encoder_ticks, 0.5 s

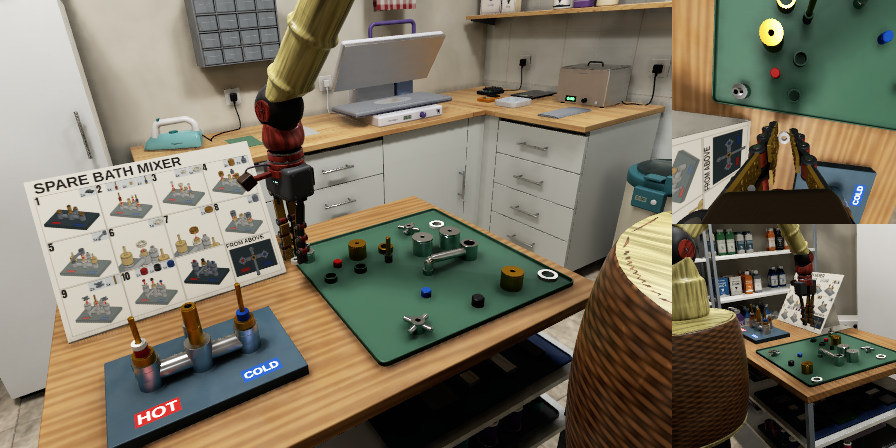R joints -20 42 23 77 0 38 104, 660 226 88, 0 0 -100, -100 -9 0, 17. Torso joints 371. Base. Camera -20 533 486, 78 -46 -42, -54 -84 -7
1824,2526,2304,2922,2049,2481,3235,17,371,0,0,2048

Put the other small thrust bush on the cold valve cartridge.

1771,2479,2306,2955,2053,2494,3026,7,371,0,0,2048
